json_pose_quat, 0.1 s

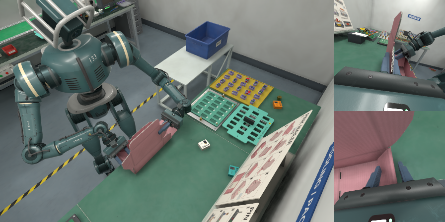R 447 -8 853, 64 19 -75, 29 -96 1, 47. L 446 185 951, 28 -96 -1, -96 -28 3, 2. Base. Camera 991 -72 1755, -58 33 -74, 55 84 -6
{"right": {"position": [0.447, -0.008, 0.853], "rotation": [0.050, -0.924, -0.138, -0.353], "gripper": 0.047}, "left": {"position": [0.446, 0.185, 0.951], "rotation": [0.433, 0.573, -0.418, 0.556], "gripper": 0.002}, "base": [0.000, 0.000, 0.000]}

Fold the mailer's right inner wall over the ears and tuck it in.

{"right": {"position": [0.449, -0.008, 0.850], "rotation": [0.049, -0.924, -0.138, -0.353]}, "left": {"position": [0.444, 0.186, 0.942], "rotation": [0.442, 0.576, -0.413, 0.550], "gripper": 0.000}}
